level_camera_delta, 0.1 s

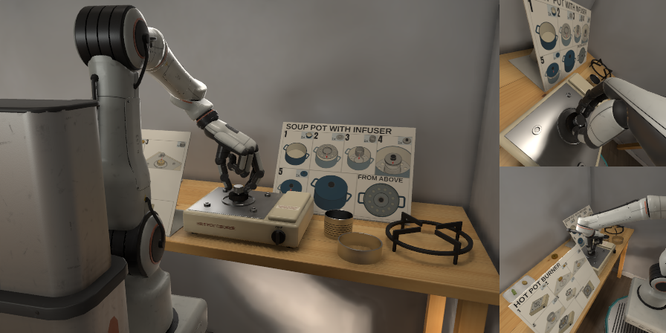R -32 329 1070, -1 100 1, 99 1 -17, 32, tips 20 38 177, 34 91 178, 9 92 178, -14 59 81, -31 59 74. Base. Camera 451, 0 25 97, 100 0 0

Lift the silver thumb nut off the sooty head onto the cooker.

R501501500498555501502t501500500i500503500m500504500r500499507l501497507 B500500500
